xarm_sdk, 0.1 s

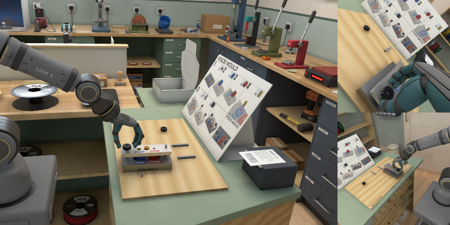R 398 31 943, 0 1 -100, 99 11 0, 34, tips 13 16 104, 20 62 105, 5 63 105. Base. Camera 305 -785 1398, 24 89 -39, 97 -23 5
arm.set_servo_cartesian([398.3, 30.8, 943.2, 179.8, -0.6, 96.2])
arm.set_gripper_position(360)
arm.move_thumb(12.8, 15.7, 104.3)
arm.move_index(20.0, 62.3, 105.2)
arm.move_middle(5.2, 62.5, 105.1)
base.move(0.0, 0.0, 0.0)

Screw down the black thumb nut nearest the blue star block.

arm.set_servo_cartesian([400.2, 29.9, 944.1, 179.7, -0.5, 125.2])
arm.move_thumb(13.0, 15.2, 104.5)
arm.move_index(20.0, 62.1, 105.1)
arm.move_middle(5.2, 62.8, 105.2)
base.move(0.1, 0.0, 0.0)
